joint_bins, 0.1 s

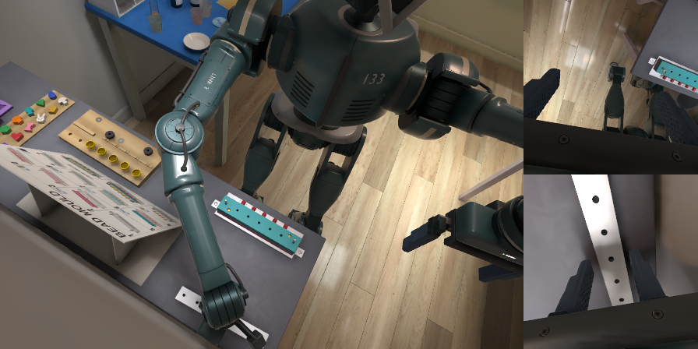R joints 84 6 -101 49 -87 76 -40, 584 -49 28, 1 1 -100, 99 -10 1, 42. L joints 127 49 -97 98 117 -107 51, 415 242 359, 0 1 -100, 0 -100 -1, 110. Torso joints 366. Base. Camera 635 -37 773, -50 -6 -86, -34 93 13

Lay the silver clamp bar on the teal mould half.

127 127 128 127 128 127 127 49 128 128 128 128 128 128 128 255 128 128 128 128
